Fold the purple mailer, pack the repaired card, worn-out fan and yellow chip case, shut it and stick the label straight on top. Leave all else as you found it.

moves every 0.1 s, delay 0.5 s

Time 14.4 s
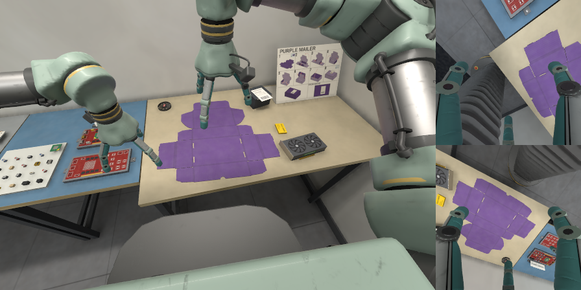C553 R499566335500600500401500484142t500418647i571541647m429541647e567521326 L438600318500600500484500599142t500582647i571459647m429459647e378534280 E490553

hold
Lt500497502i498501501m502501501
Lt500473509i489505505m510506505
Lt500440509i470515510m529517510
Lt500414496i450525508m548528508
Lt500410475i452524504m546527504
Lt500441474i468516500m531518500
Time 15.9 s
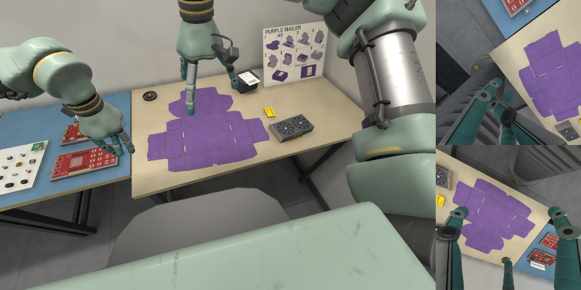C555 R493565335500600500402500479142t500418647i571541647m429541647e562520330 L433599315500600500479500598032t500468631i515487656m482491656e376533275 E487555

Lt500508503i503497494m497497494
Lt500504501i502498497
Rt500503501i499499501m501499501 Li501499497m499499497
Rt500527509i493497504m506496504
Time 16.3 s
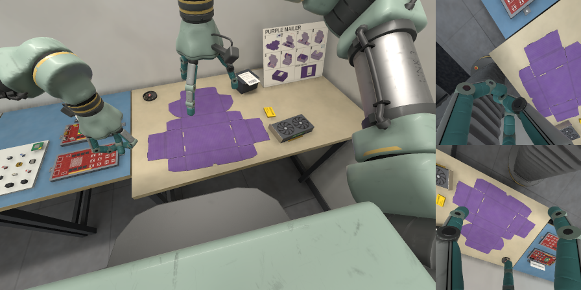C555 R493565335500600500402500479142t500418647i571541647m429541647e562520330 L433599315500600500479500598016t500480638i513495626m486495626e376533275 E487555

Rt500560509i473487509m526485509
Rt500587496i453477509m545473509
Rt500590475i452476505m546473505
Rt500559474i467484501m531481501
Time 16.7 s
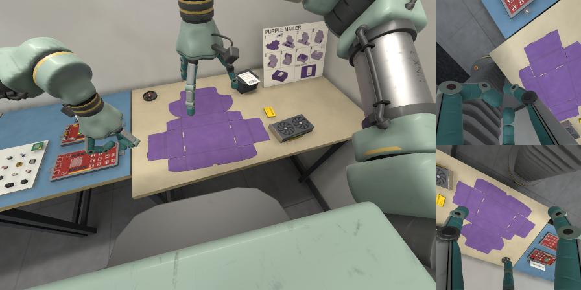C555 R493565335500600500402500479142t500418647i571541647m429541647e562520330 L433599315500600500479500598009t500499647i516491610m484491610e376533275 E487555

Rt500528482i484492499m515491499
Rt500507494i494497499m506497499
Rt500495504i493495494m507496494
Rt500483511i494494480m508496480
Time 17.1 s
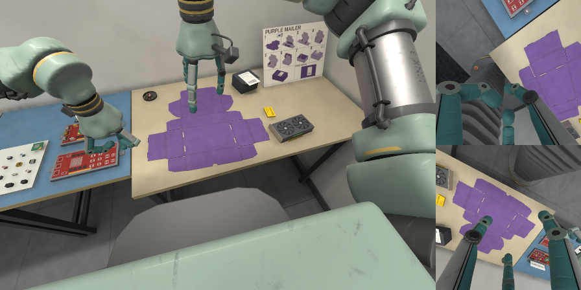C555 R493565335500600500402500479079t500474657i549531655m450529655e562520330 L433599315500600500479500598009t500500647i516490608m484491608e376533275 E487555

Rt500475513i498494462m506497462
Rt500476511i505499459m497502462
Rt500482508i506503474m494505474
Rt500487506
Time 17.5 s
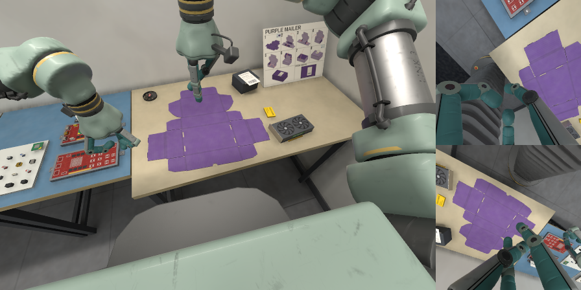C555 R493565335500600500402500479035t500532631i517515656m480511656e562520330 L433599315500600500479500598009t500500647i516490608m484491608e376533275 E487555

Rt500493503i503502495m497503494
Rt500496501m498501496
R505506504501496500500i501501497 L501503505501500500500
R515522518503487500500 L501512519503500501500
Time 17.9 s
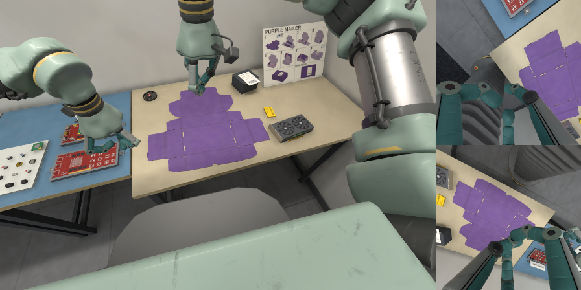C555 R493565335500600500402500479016t500517639i514505625m486504626e562520330 L433599315500600500479500598009t500500647i516490608m484491608e376533275 E487555

R525539533505477501500 L502522533505500501500
R533550543506470501500 L503528543506500501500
R535555546506468500500 L503530547506500502500
R536555546507468499500 L503530547507500502500
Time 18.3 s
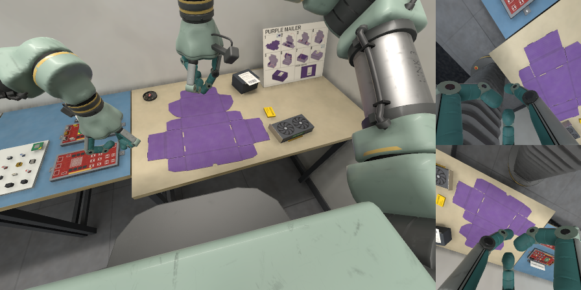C555 R493565335500600500402500479009t500501647i516509610m484509610e562520330 L433599315500600500479500598009t500500647i516490608m484491608e376533275 E487555

R534554545508468498500 L502530546507501502500
R534553544508468498500 L502530545508501501500
R534554544508468497500 L501530545507501501500
R534554544508468497500 L502531545507500501500
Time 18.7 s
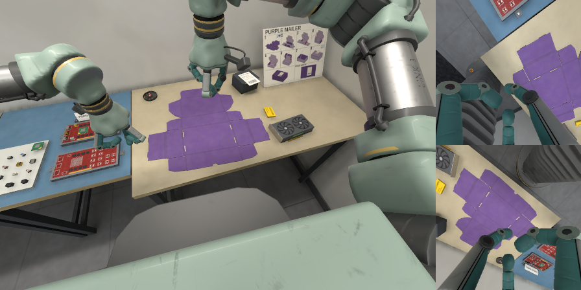C555 R500575344499600504409501460009t500500647i516510609m484509608e569526331 L433605324499600504479496598009t500500647i516490608m484491608e379537279 E487555

R534554545508468496500 L502531546507500502500
R534554545508468496500 L502531546508500502500
R534554545508468495500 L502530546508500502500
R534554545509468495500 L501530545508500501500
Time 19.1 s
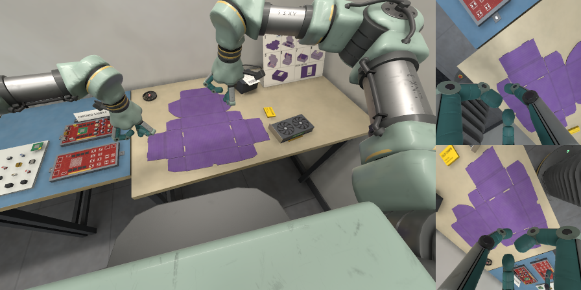C555 R511594360498599511429506429009t500500647i516510609m484509608e579536330 L434616340497599511480489597009t500500647i516490608m484491608e384543286 E487555

R533554545509468494500 L501530545507501501500
R533554545509469494500 L501532544507500501500
R530556541508472493500 L501536539506500502500
R524562532507478494500 L501543527505500501500
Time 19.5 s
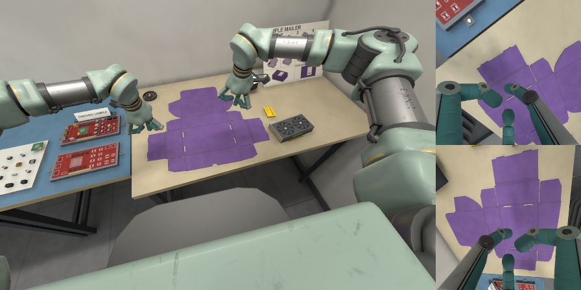C555 R522613375496598518460515410009t500500647i516510609m484509608e585546330 L434626356496598519480481596009t500500647i516490608m484491608e391551293 E487555

R515559520505485496500 L500542515
R507540509503492498500 L500530505
R501518502
hold
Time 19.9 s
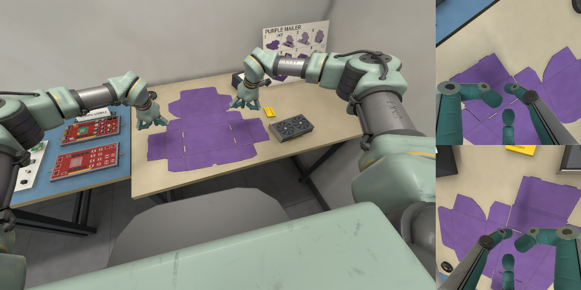C555 R533631391495597525496525403009t500500647i516510609m484509608e587557329 L435637371495596526481473595009t500500647i516490608m484491608e401560299 E487555

hold
hold
hold
hold
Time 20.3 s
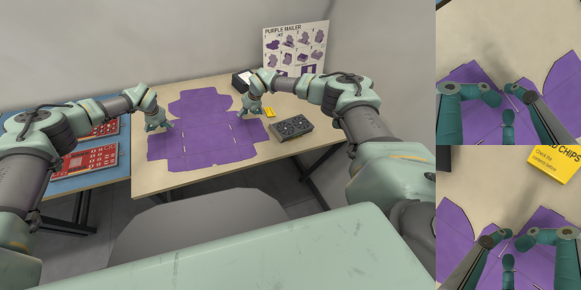C555 R540651400494595529518530406009t500500647i516510609m483509608e582569328 L435651379494595529481470594009t500500647i516490608m484491608e409570301 E487555

hold
R498496497 L499497497
hold
hold
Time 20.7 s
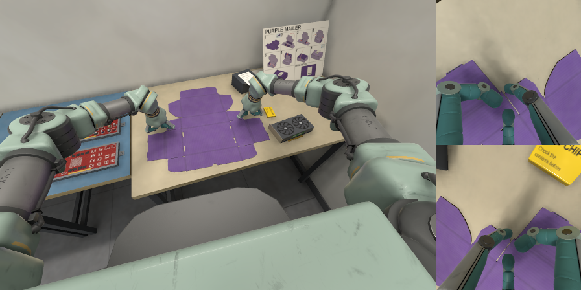C555 R540652400494595530519531407009t500500647i516510609m483509608e582570328 L435652379494595530481469593009t500500647i516490608m484491608e409571301 E487555

hold
hold
R499502499 L500502499
R499506498 L500506498
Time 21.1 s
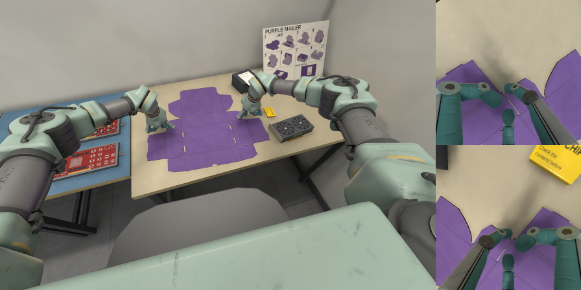C555 R540652400494595530518531407009t500500647i516510609m483509608e582570328 L435652379494595530481469593009t500500647i516490608m484491608e409571301 E487555

R498509498 L500509498
R498509497 L500509498
R495506493 L504506496
R493503488 L507503491
R490501480 L506501483
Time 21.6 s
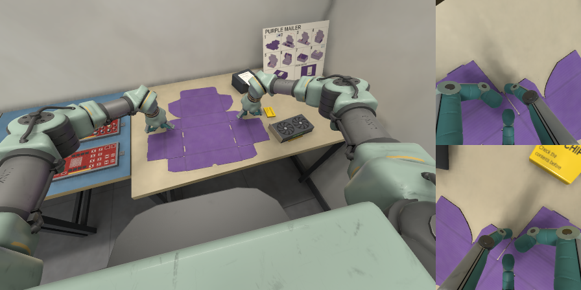C555 R539652400494595530518531407009t500500647i516510609m484509608e582569328 L435652379494595530481469593009t500500647i516490608m484491608e409571301 E487555

R488501475 L499501477
R487501472 L493501474500500501500t500499499
R486501471500500500500 L489501472
R486501471t500502499 L488501472t500498499
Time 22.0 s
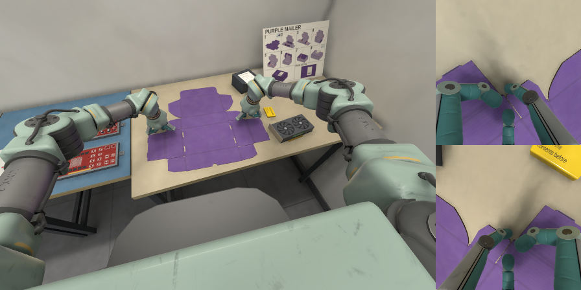C555 R539655399494595530518531407010t500500647i516510609m483509608e581571328 L436655379494595530481469593009t500500647i516490608m484491608e410573301 E487555

R486501472 L487501472
R487501472 L487501473
R488501474t500503499 L488501474t500498499
R491501480 L491501481
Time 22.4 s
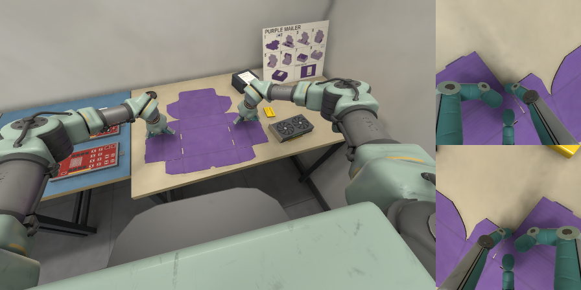C555 R535655393494595531518531407010t500499647i516510609m483509608e583571328 L435655373494595531481468593010t500501647i516490608m484491608e405572299 E487555

R495500488 L494499489
R500493498t500502499 L494492497
R505486505 L492485503
R505484507t500500499 L492484504
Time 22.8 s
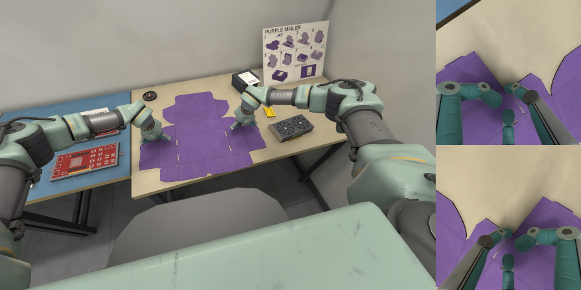C555 R531655385494595531518532407010t500499647i516510609m483509608e586570327 L431655365493595531482468593009t500501647i516490608m484491608e397571294 E487555

Rt500499500 Lt500501501
hold
Rt500499501
hold
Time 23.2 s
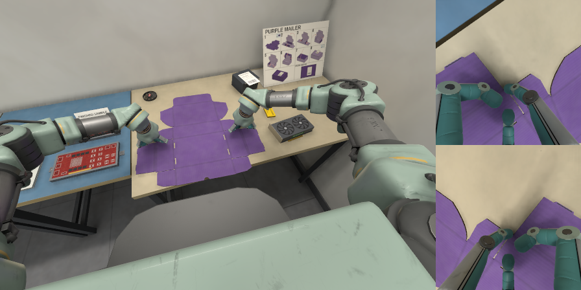C555 R529654381494595531518531407010t500501646i516510609m483509608e587570327 L429654361493595531481469593009t500499646i516490608m484491608e393571292 E487555

hold
hold
hold
R501499498
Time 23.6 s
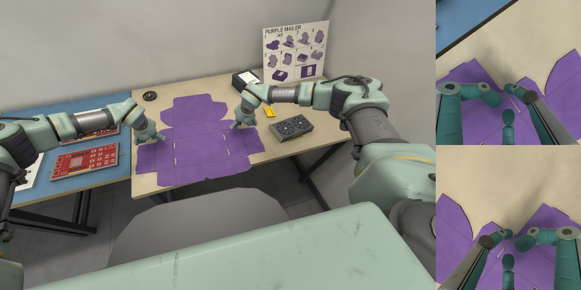C555 R530651383494595531518531407010t500501646i516510609m483509608e588568327 L427651362493595530482469593009t500500647i516490608m484491608e392568291 E487555

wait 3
R493484495496509504500 L507480485500504501500
R485472490492520509500 L517465470499510503500e488471496
R474472484487534514500 L532465455499522507500
R467484479483544516500e482504506 L545480447498532510500
R462497477479549517500e476513506 L554495444497540512500
R460502477477552516500 L558500445496543513500
R460504477475553514500 L559502446496544514500
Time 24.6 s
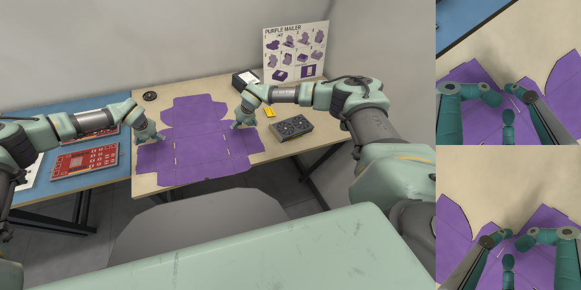C555 R530651383494595530517531406009t500500647i516510609m483509608e588568327 L428650362493595530482469593009t500500647i516490608m484491608e392568291 E487555

R460504477474553511500 L559503445496543514500
R460503476473553508500 L559503444497543514500
R460503476472552506500 L559503444497543514500
R460503476471552504500 L559502444497544514500e568488532
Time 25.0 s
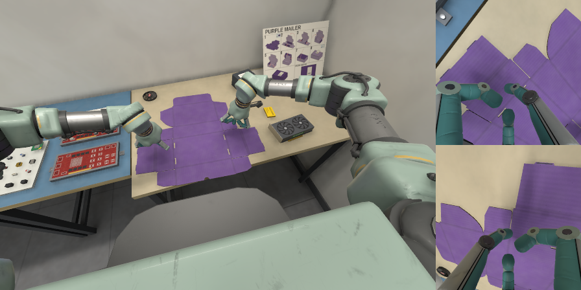C555 R520644377487598517470513405009t500500647i516510609m483509608e584567329 L441642346494595531515470594009t500500647i516490608m484491608e390558292 E487555

R461506476470551502500 L557505446497543514500
R464515479472546499500 L550516453497538513500
R470525481475538498500 L541526463497532510500
R480527487483525498500 L526524477498520506500
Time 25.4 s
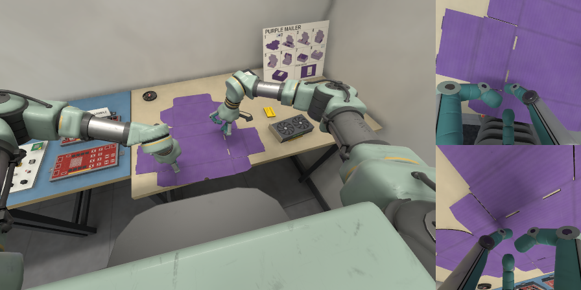C555 R507646369478598499421482441009t500500647i516510609m483509608e576574329 L460643328494595531563480575009t500500647i516490608m484491608e402554300 E487555

R490523493
R496513497 L503504495
Rt500497502 L499500498500501500500
Rt500494504
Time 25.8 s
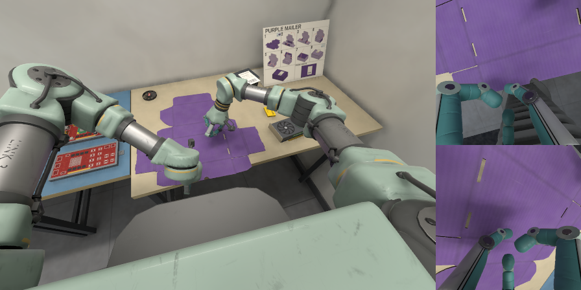C555 R493647362469593482405469502009t500500647i516510609m483509608e566581329 L479644311494595531593494536009t500500647i516490608m484491608e427551310 E487555

Rt500493504
Rt500491505
Rt500490506
Rt500489506
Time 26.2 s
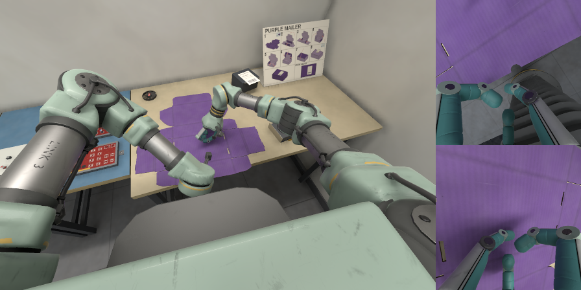C555 R488654359465590475408473528013t500505644i516510609m483509608e560586328 L485650305494595531598500519009t500500647i516490608m484491608e437555312 E487555

Rt500489507
Rt500488507
Rt500487507 L499499500
Rt500486508
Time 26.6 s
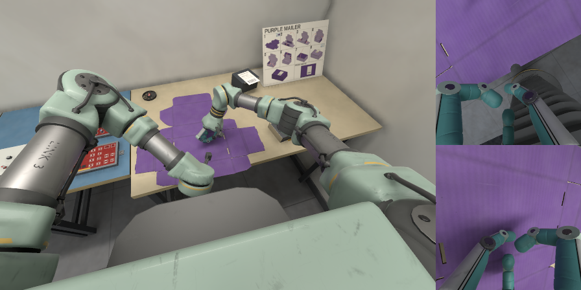C555 R488654359465590475408472528013t500506643i516510609m483509608e560587328 L485651305494595531598500519009t500500647i516490608m484491608e437555312 E487555

Rt500485508
Rt500484509
hold
Rt500483509
Rt500482509 L499506501
Rt500481509 L498518504
L497524508499499500500
Rt500480509 L496518512
